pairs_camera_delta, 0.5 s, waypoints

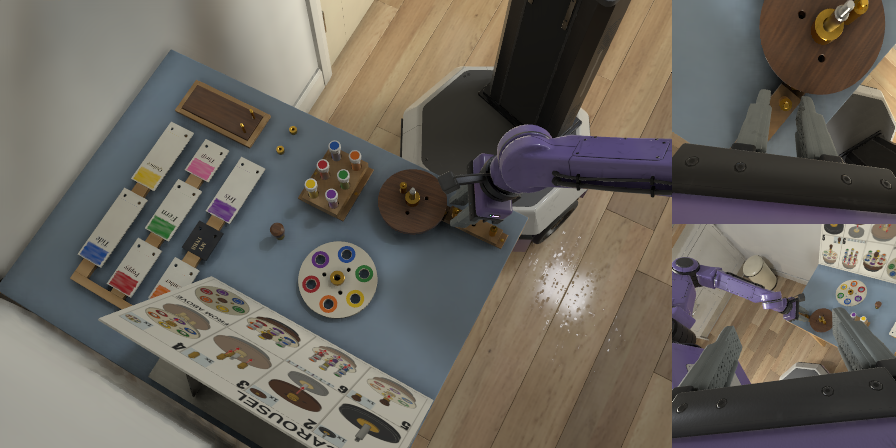R 17 -432 754, 37 88 30, -92 29 26, 94. L 206 -22 1168, -29 33 90, 1 -94 35, 28. Camera 1137, -9 -35 -93

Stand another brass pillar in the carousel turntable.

R: position x=+0 y=+0 z=+0 | L: position x=+0 y=+1 z=+2 rotation rx=-0.1 ry=+0.0 rz=+0.0 grip=-28
